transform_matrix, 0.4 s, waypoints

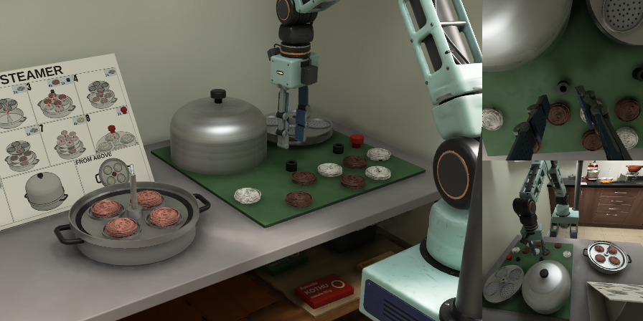R 570 -88 92, 0 1 -100, 18 -98 -1, 46. Base. Camera -507 824 636, 75 -54 -40, -58 -81 0
matrix: 0.984 0.179 0.001 0.570 0.179 -0.984 0.006 -0.088 0.002 -0.006 -1.000 0.092; gripper: 0.046
base: 0.000 0.000 0.000

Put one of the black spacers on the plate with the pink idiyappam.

matrix: 0.984 0.178 0.005 0.569 0.178 -0.984 0.001 -0.089 0.005 0.000 -1.000 0.034
